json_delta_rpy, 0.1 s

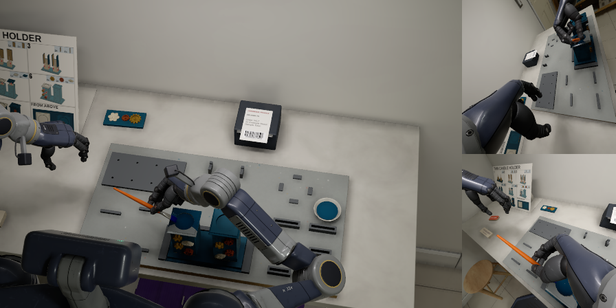R 406 3 197, -38 59 -71, 92 30 -24, 3, tips 17 37 124, 24 56 127, 6 54 124, -10 42 57, -20 38 53. L 483 241 221, 1 0 -100, -58 82 0, 60, tips 14 -9 124, 24 -84 125, 6 -84 125, -10 -40 66, -21 -39 60. Base. Camera -415 -357 1621, 57 12 -81, 18 -98 -2

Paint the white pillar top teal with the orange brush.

{"right": {"position": {"x": -2.5, "y": -13.6, "z": 0.0}, "grip": 0.00}, "left": {"grip": 0.62}}
